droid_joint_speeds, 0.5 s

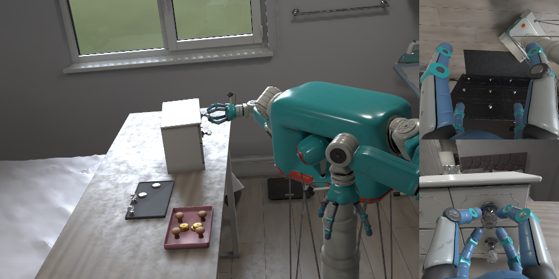R joints -36 25 104 58 118 -75 51, -131 -812 177, 77 -63 0, -42 -52 -74, 35, tips 0 -24 123, 24 0 123, 0 25 123, -24 0 123. L joints 67 64 -41 125 -81 109 -16, 373 254 275, -1 2 -100, 0 -100 -2, 126, tips 0 73 123, 73 0 123, 0 -73 123, -73 0 123. Torso joints 520. Base. Camera 1356 894 1065, -59 -69 -41, -72 68 -11

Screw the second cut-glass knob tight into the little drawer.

[0.10, 0.04, 0.20, -0.01, -0.21, -0.12, -2.19, 0.71, 0.000, 0.000, 0.000, 0.002, 0.000, 0.002, 0.000, 0.000, 0.000, 0.000, 0.000, 0.000, 0.00, 0.00, 0.00, 0.00, 0.00, 0.00, 0.00, 0.00, 0.000, 0.000, 0.000, 0.000, 0.000, 0.000, 0.000, 0.000, 0.000, 0.000, 0.000, 0.000, 0.000, 0.000, 0.000, 0.000]
